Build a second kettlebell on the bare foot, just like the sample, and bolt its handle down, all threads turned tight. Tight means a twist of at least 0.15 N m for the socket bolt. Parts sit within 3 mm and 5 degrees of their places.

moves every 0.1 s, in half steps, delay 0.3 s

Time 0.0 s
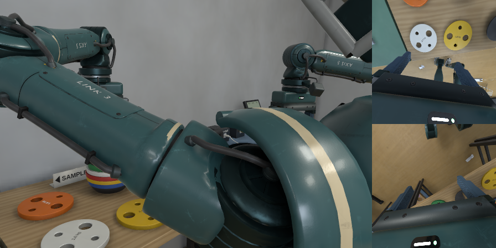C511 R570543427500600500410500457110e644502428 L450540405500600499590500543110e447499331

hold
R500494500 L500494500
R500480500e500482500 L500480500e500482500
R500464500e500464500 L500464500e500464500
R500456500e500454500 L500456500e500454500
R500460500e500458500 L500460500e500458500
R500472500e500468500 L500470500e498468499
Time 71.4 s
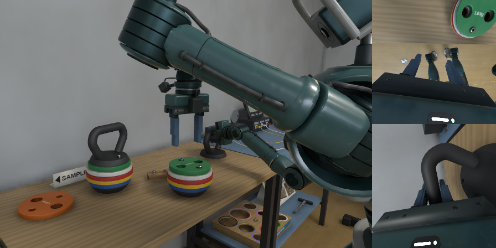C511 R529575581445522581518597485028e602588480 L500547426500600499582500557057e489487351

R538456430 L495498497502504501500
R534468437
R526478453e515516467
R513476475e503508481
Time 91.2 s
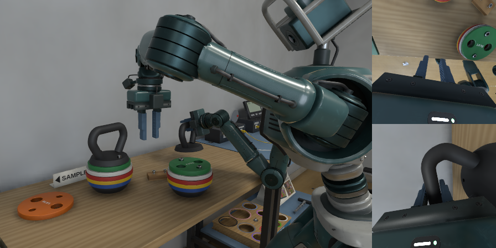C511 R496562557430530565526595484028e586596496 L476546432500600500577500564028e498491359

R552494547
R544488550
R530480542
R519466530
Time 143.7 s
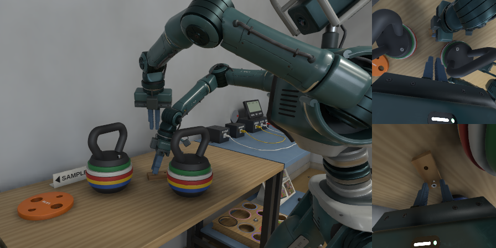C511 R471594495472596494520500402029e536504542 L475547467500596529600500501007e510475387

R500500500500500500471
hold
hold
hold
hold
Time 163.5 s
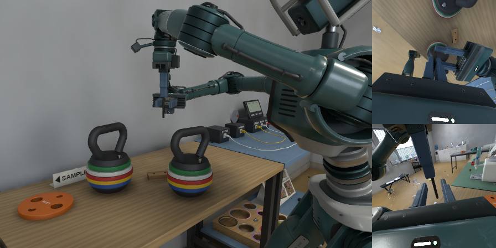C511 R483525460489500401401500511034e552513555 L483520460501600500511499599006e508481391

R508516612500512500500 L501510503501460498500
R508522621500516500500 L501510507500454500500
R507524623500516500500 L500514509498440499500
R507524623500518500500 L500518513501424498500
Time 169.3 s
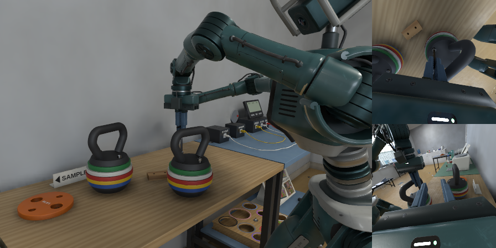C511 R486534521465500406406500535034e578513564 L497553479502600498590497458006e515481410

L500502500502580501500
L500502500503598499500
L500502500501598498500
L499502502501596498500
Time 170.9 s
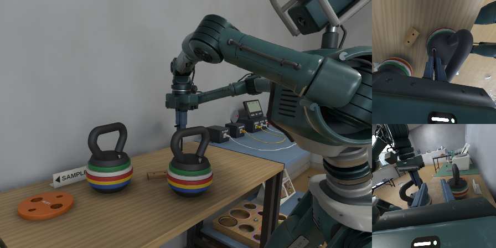C511 R486534521465500406406500535034e578513564 L497552479502600498580497439006e515482409

L500508500
L500506500
L500504500
hold
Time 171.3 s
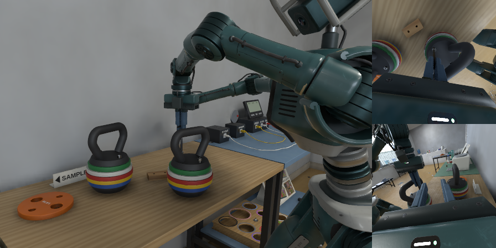C511 R486534521465500406406500535034e578513564 L497553479502600498593497464006e516481410

hold
L500500500502550501500
L500500500503598499500
L500500500504622497500
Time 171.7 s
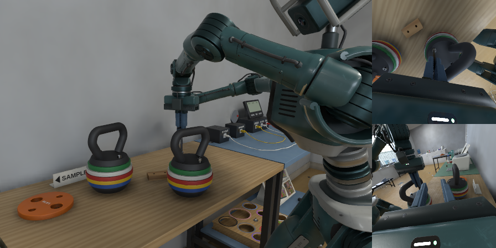C511 R486534521465500406406500535034e578513564 L497553479502600498593497464006e515481410

L498500499504622497500
L500500500503624499500
L500500500501622498500
L500500500501624498500e496514500
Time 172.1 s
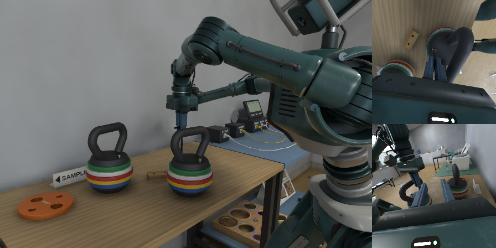C511 R486534521465500406406500535034e578513564 L497553479502600498560497420006e514484408

L500500500502622496500
L500500500503624499500
L500500500503624499500
L500500500503624499500
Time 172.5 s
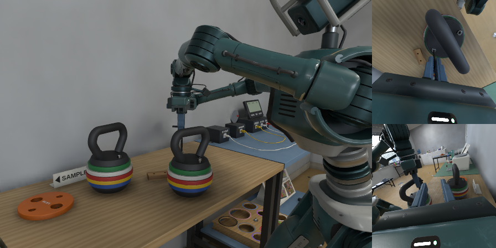C511 R486534521465500406406500535034e578513564 L497554479502600498476498403006e512488408

L500500500501622498500
L501500498501622498500
L501500498503624499500
L501500498503622499500
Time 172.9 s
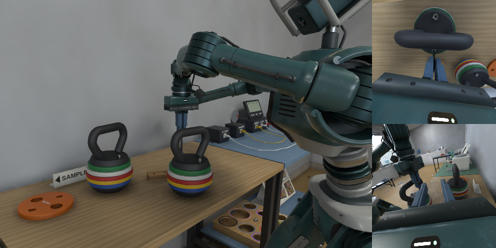C511 R486534521465500406406500535034e578513564 L497554479502600498409501458006e510491407

L500500500503624499500
L500500500501624498500
L500500500503622499500
L501500498503622499500
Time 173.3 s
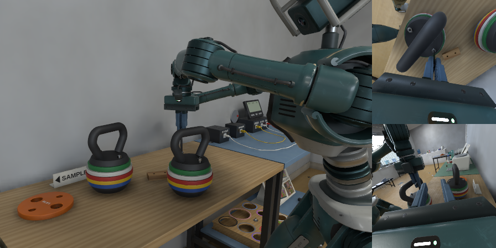C511 R486534521465500406406500535034e578513564 L497554479502600499410502543006e509494406

L501500498503624499500
L500500500503624499500
L500500500503624499500
L498500499503624499500
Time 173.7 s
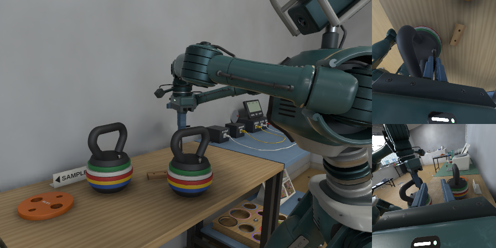C511 R486534521465500406406500535034e578513564 L497554479502600498476502597006e509497406

L499500497503614499500
L501494498500574500500
L500490500500522500500
L500490500497456501500e504484505
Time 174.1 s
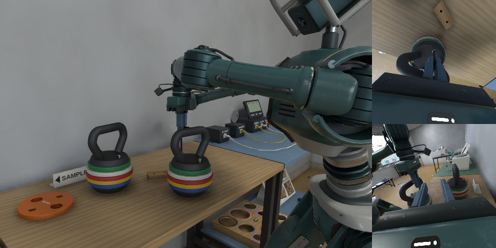C511 R486534521465500406406500535034e578513564 L497554479502600498561500579006e508499406

L500496500497406501500
L502498501497382501500
L502500501497378501500
L500500500497376501500
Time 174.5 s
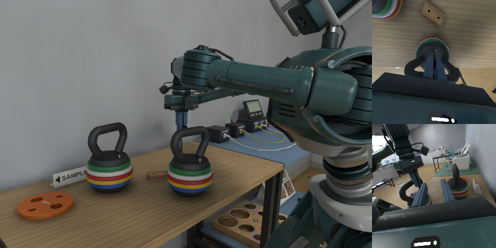C511 R486534521465500406406500535034e578513564 L497552479502600498575500566006e508498406

L499500502497376501500
L499500502499378502500
L499500502496376503500
L500500500497376501500
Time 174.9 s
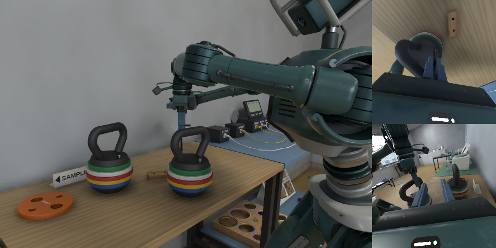C511 R486534521465500406406500535034e578514564 L497552479502600498498502600006e509496406

L500500500497378501500
L498500499497378501500
L498500499496376503500e506480501
L498500499496376503500
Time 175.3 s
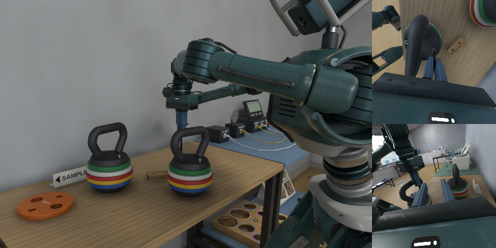C511 R486534521465500406406500535034e578514564 L497552479502600498421503561006e510494407

L500498500497378501500
L500500500499378502500
L500500500496376503500
L500500500496376503500
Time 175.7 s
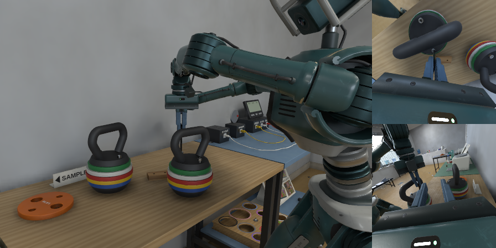C511 R486534521465500406406500535034e578513564 L497552479502600498403501477006e511491407

L501500498497376501500
L499500497499378502500
L501500498497378501500e512476504
L501500498497378501500
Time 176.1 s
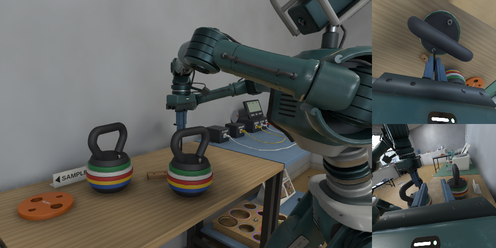C511 R486534521465500406406500535034e578513564 L497552479502600498456499410006e512488408

L502498501497376501500
L500498500497378501500
L500500500497386501500
L500500500497426501500
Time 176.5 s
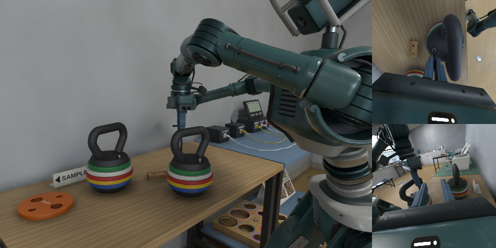C511 R486534521465500406406500535034e578514564 L497552479502600498542497409006e514484408

L500502500499472502500
L500506500500494500500
L500508500
L500506500
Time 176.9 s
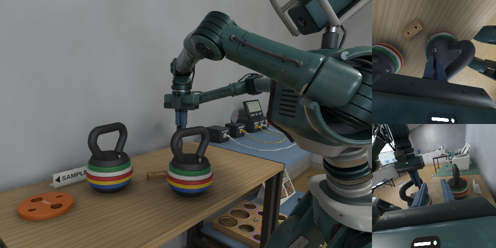C511 R486534521465500406406500535034e578514564 L497552479502600498592497462006e516480410

hold
hold
L500502500
L500496500
hold
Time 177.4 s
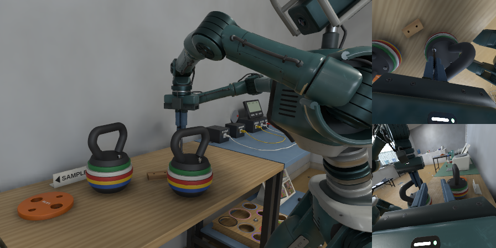C511 R486534521465500406406500535034e578513564 L497553479502600498593497464006e516480410

hold
L500504500
L500508500
L500508500
hold
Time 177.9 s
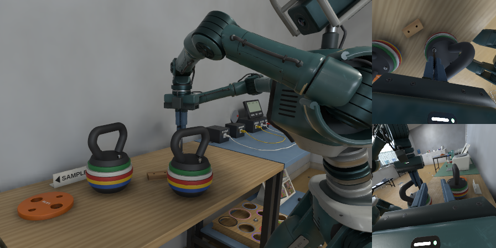C511 R486534521465500406406500535034e578514564 L497552479502600498593497464006e516480410

hold
L500500500
L500496500
hold
L502498501
L502504501
L502508501
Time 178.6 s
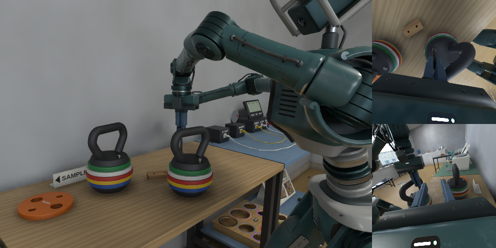C511 R486534521465500406406500535034e578514564 L497553479502600498593497464006e516480410

L500508500
hold
hold
hold
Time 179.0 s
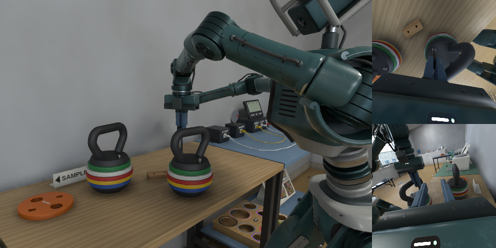C511 R486534521465500406406500535034e578514564 L497553479502600498593497464006e516481410

L500500500500550500500
L498502499503598499500
L498502499503620499500
L498502499503622499500
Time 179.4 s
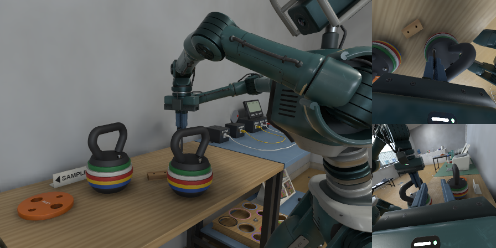C511 R486534521465500406406500535034e578514564 L497554479502600498592497461006e516481410

L500502500503624499500
L500502500501624498500
L500500500503624499500
L499500502503624499500
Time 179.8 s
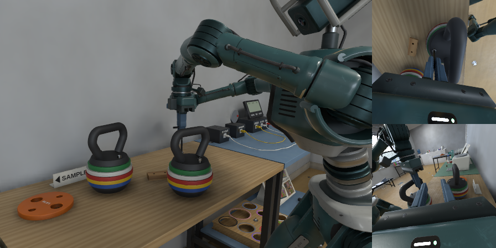C511 R486534521465500406406500535034e578513564 L497554479502600498531498405006e513485408

L499500502503624499500
L499500502503624499500
L500500500503622499500
L500500500503624499500
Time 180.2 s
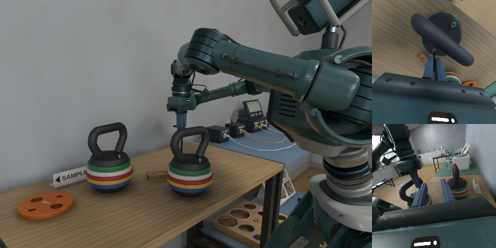C511 R486534521465500406406500535034e578514564 L497554479502600498446499416006e511489407

L500500500503624499500
L500500500503624499500
L500500500503622499500e498504499
L500500500503624499500
